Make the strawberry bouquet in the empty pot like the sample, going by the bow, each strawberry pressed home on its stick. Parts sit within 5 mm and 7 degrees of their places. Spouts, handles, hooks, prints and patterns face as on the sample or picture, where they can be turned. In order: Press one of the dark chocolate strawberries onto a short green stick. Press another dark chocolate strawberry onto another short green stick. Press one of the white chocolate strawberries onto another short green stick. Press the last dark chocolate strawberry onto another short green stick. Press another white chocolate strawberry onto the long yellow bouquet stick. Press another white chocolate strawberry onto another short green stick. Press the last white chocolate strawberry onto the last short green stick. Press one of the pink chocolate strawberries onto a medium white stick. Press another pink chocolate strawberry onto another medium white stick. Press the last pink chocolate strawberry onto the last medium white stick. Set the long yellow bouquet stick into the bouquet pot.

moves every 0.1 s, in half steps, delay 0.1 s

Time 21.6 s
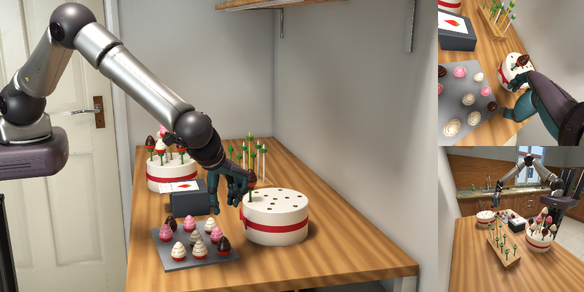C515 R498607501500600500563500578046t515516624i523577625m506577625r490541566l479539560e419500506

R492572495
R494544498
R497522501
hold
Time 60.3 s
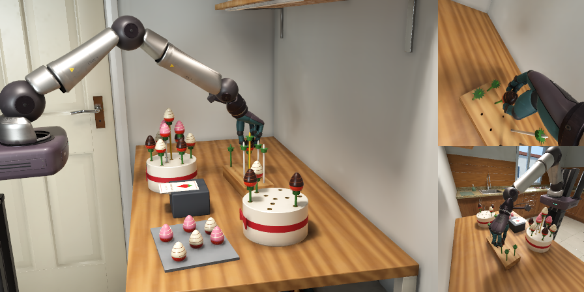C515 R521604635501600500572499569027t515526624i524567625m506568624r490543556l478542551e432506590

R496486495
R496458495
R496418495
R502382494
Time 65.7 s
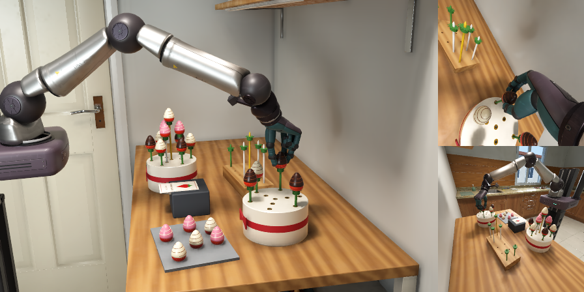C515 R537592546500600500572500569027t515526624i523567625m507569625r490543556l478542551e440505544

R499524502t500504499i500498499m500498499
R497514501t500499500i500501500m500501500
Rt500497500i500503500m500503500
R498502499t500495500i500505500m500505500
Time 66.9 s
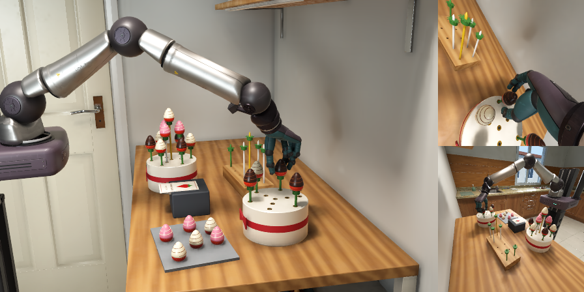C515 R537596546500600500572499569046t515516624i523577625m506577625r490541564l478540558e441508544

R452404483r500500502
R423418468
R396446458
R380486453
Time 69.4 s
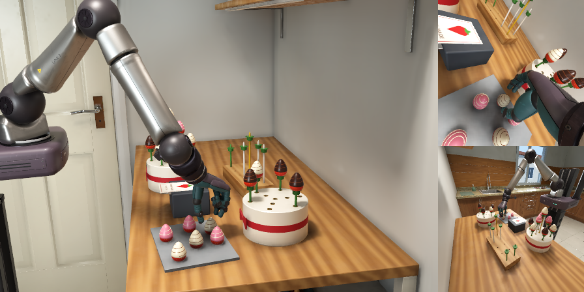C515 R489623527500600500572500569045t515516624i523577625m506577625r490541566l478540559e428496525

R498536499t500512500i500488500m500488500
R498520499t500512500i500488500m500488500
Rt500509500i500494500m500494500
Rt500501499i500498499m500499499
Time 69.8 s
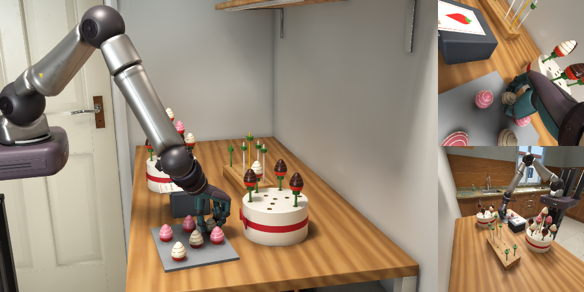C515 R489629527500600500572500569028t515524625i524567626m506567626r490541566l478540559e431501522

Rt501508498i499496499m500496498r500500498l501500499
Rt501515496i499493498m500493497r500500497l501500497
R497502501t501517496i499492498m500492497
Rt501517496i499491498m500491498r500500497
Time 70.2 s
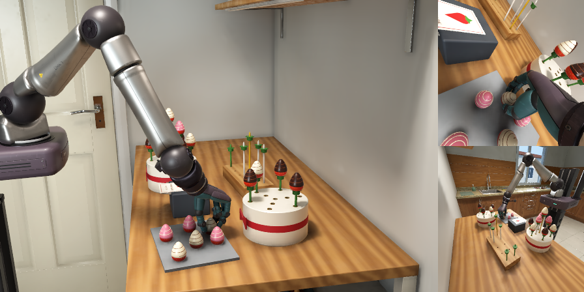C515 R489629527500600500572500569027t515525624i524566625m506567625r490541564l479540557e431502521

Rr500500497l500500498
Rl500500498
R497498501r500500497l500501498
R498478503
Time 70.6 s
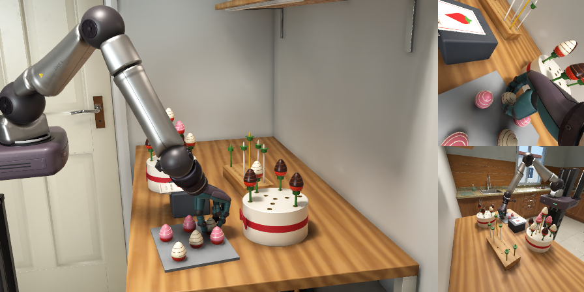C515 R489629527500600500572500569026t515525624i524566626m506566625r490540561l479540555e431501521

R498452511r500500497l500501498
R502420533500498500500
R505402558500496500500e468430563
R508400586m499492497r499501498l500501498e468430575
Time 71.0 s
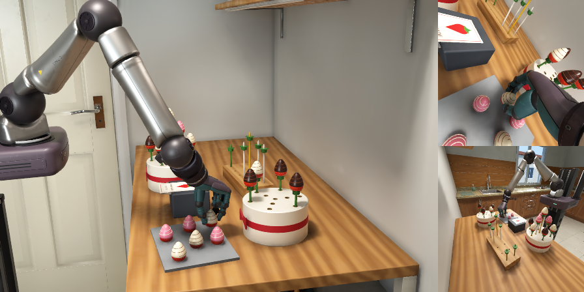C515 R489622530500600500572500569026t515525624i524566626m506566626r490540558l479541553e429497524

R513410609500496500500e471438581
R513424623500496500500e475448579
R514436631500494500500r500502499e478460577
R516446637e483468573
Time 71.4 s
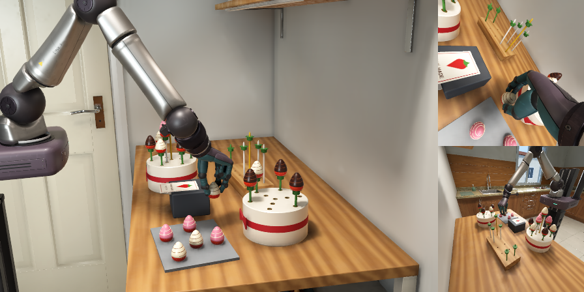C515 R492609546500600500570500571026t515525624i524565626m506566626r490541556l478542551e424487535

R516454640500496500500e486476572
R515460641500496500500e489482572
R515464641501496498500e492488571
R517468642501496498500
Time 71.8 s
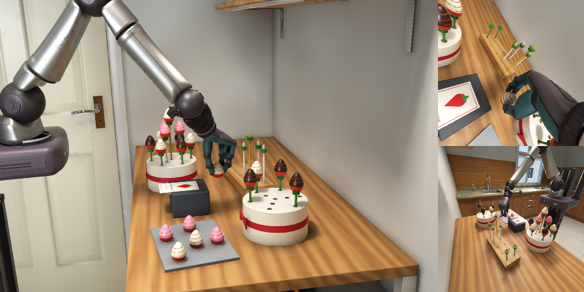C515 R495602567500600500569501573026t515525624i524565626m506566626r490543556l478542551e422483547

R518472644501496498500
R517474645500496500500
R517476645500496500500
R516478644500496500500
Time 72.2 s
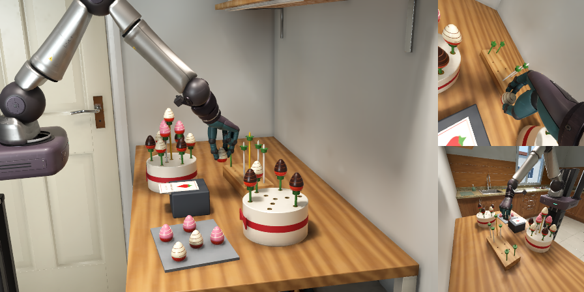C515 R498598589500600500567500574026t515525624i524565626m506566626r490543556l478542551e421482558

R517480642501496498500
R517482645501496498500
R517484645501496498500e499528593
R517490645501496498500
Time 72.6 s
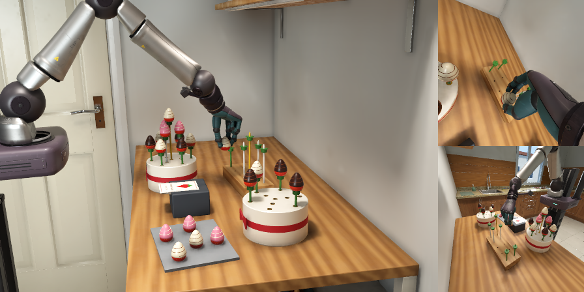C515 R501595612500600500565500576026t515525624i524565626m506566626r490543556l478542551e421484570

R516494644501494498500
R515502634
R513510619500496500500
R510518588
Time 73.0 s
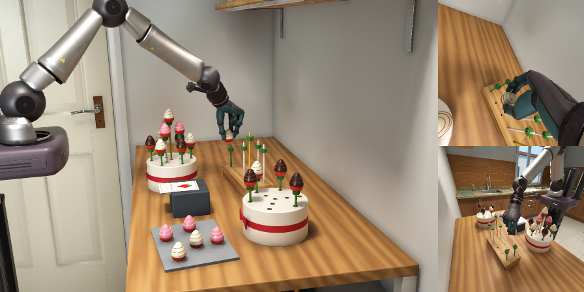C515 R504594634500600500563500577026t515525624i524565626m506566626r490543556l478542551e422490585

R507524559
R502520530
hold
hold
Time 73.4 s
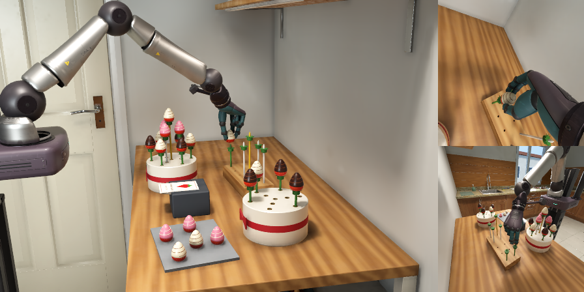C515 R505598644500600500563500578026t515525624i524565626m506566626r490543556l478542551e423496592

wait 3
R499498497
hold
R501504498
R500510500
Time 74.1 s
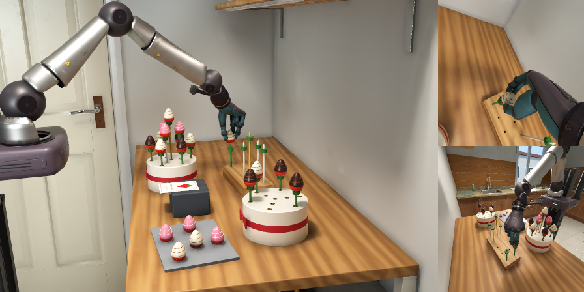C515 R505598644500600500563500578026t515525624i524565626m506566626r490543556l478542551e423496592

R500522500
R498530499
R499534497
R499532497
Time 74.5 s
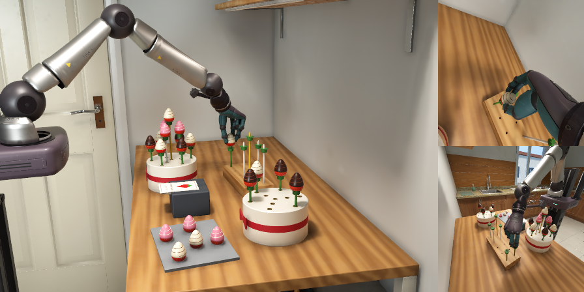C515 R506601644500600500563500578026t515525624i524565626m506566626r490543556l478542551e424498593

R499522497
hold
hold
hold
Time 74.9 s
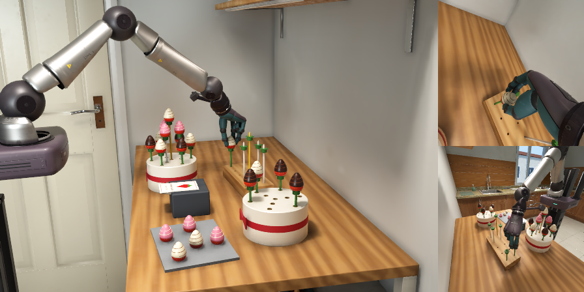C515 R506604645501600500563499578026t515525624i524565626m505566625r490543556l478542551e426499592

R496484495
R496460495e480482506
R498454496
hold
hold
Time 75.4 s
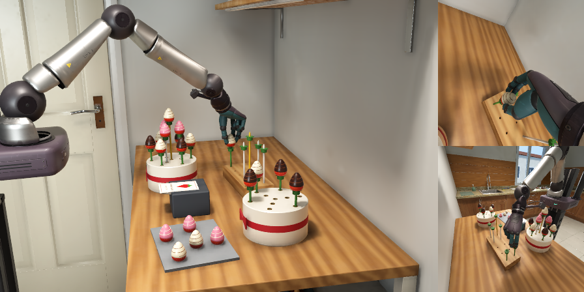C515 R506600644500600500563500578026t515525624i524565626m505566626r490543556l478542551e424498593

R497492498
hold
hold
hold
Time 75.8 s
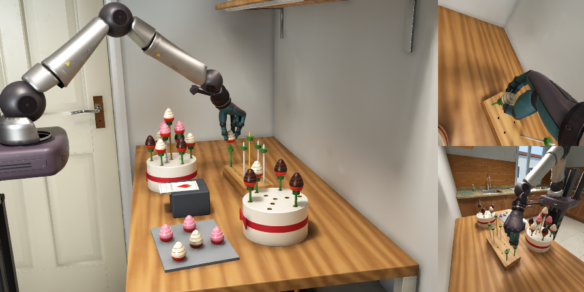C515 R506598644500600500563500578026t515525624i524565626m505566626r490543556l478542551e423497593

hold
R499498497
R501498496
hold
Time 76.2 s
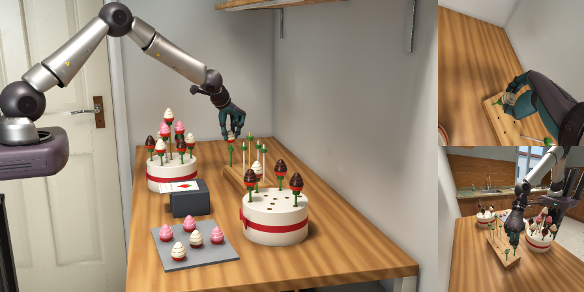C515 R506598644500600500563500578026t515525624i524565626m505566626r490543556l478542551e423497593

hold
R500474493
R502450487
R507422464
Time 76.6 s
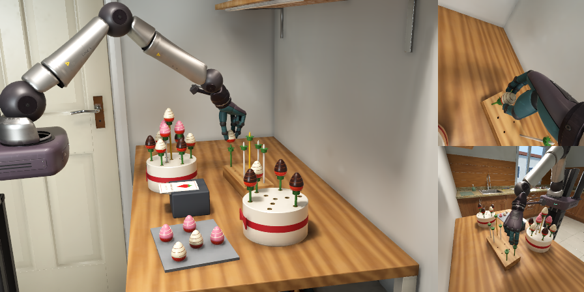C515 R506598644500600500563500578026t515525624i524565626m505566626r490543556l478542551e423496593

R514412438
R524414408
R530426388
R535442377e506474444
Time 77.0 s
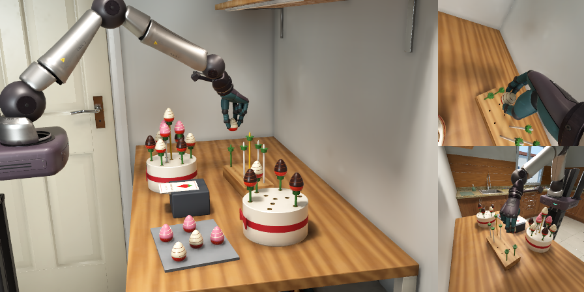C515 R508584635500600500563500578026t515525624i524565626m505566626r490543556l478542551e420490588

R537454371t500517496m501492497e513482444
R536464368e517490444
R537470367500498500500e519496441
R536476373e522500445
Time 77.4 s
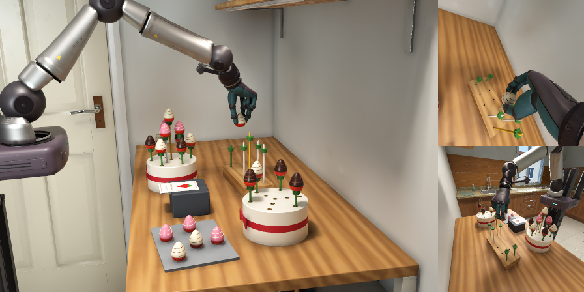C515 R513578618500600500563500578026t515525624i524565626m507566626r490543556l478542551e421487579

R531482384e522504452
R524492408
R518500433
R509504461
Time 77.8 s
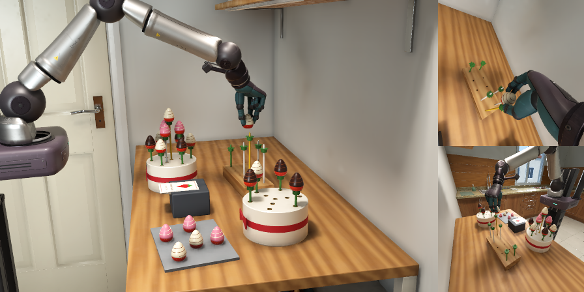C515 R519575598500600500562500578026t515525624i524565626m507567626r490543556l478542551e424486571

hold
hold
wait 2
R498504499
R499512502t502517496
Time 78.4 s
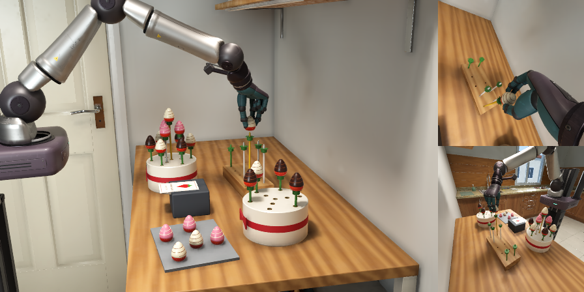C515 R520576595500600500562500578026t515525624i524565626m507567626r490543556l478542551e425487569

R499522502
R499532502
R498534499
R498532499
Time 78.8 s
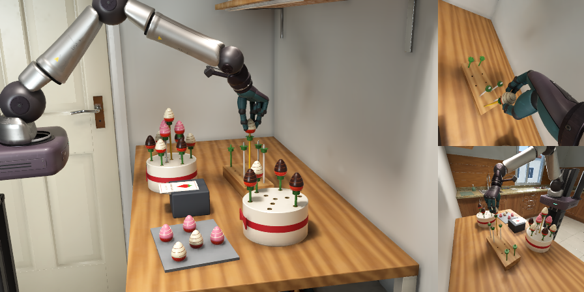C515 R520579595500600500562500578026t515525624i524565626m507566626r490543556l478542551e426488569

R498522499
hold
hold
hold
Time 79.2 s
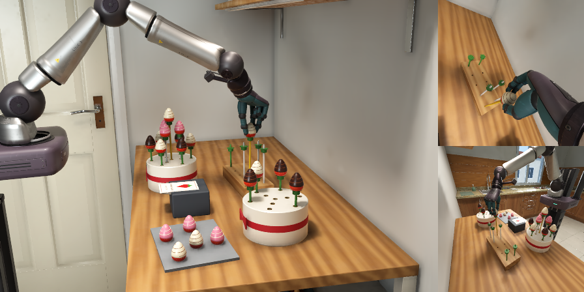C515 R520581595501600500562499578026t515525624i524565626m507566625r490543556l478542551e427489569

hold
hold
R495506497t501513497i499494498m500494498
R495500497t500504499i499498499m500498499
Rt500499500i500501500m500501500
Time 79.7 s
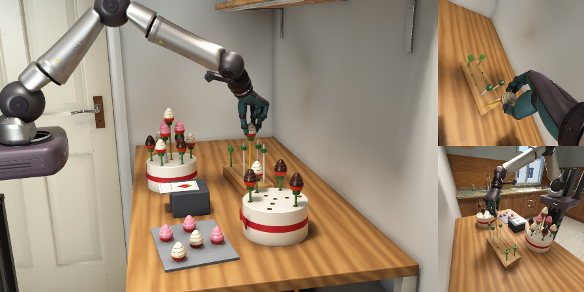C515 R521581595501600500562500578027t515525624i524566625m507567625r490543556l478542551e427489569

Rt500497500i500503500m500503500
Rt500495500i500505500m500505500
Rt500491500i500512500m500510500r500498504l500498504
R498496499t500494500i500509500m500508500r500499504l500499503
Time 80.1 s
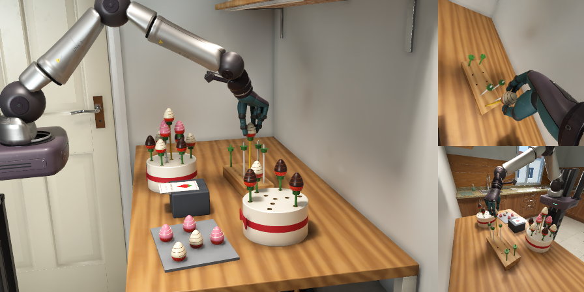C515 R520582595500600500562500578033t515521624i524569625m507570625r490543556l478542551e427489569

Rt500498500i500505500m500504500r500498507l501498506
R498492499l500500503
R498472499r500499505l500500503
R494446494r500500502l500500502
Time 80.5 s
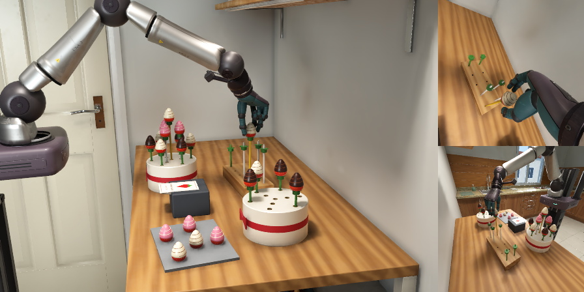C515 R520581595500600500562500578046t515516624i524577625m507577625r490540563l478540556e427489569

R484422470500498500500r500500502
R471416438500496500500
R454436403500492500500r500500501l501500501
R444464377500490500500
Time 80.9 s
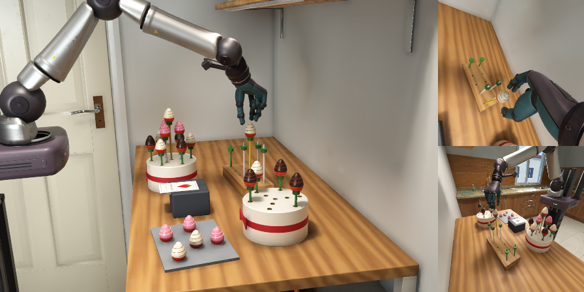C515 R518570591500600500561500579046t515517624i524577625m507577625r490540566l478540558e423485567

R437494363502490501500e471470445
R435512359502490501500l500499501e478478445
R435524359502490501500
R433530361500490500500
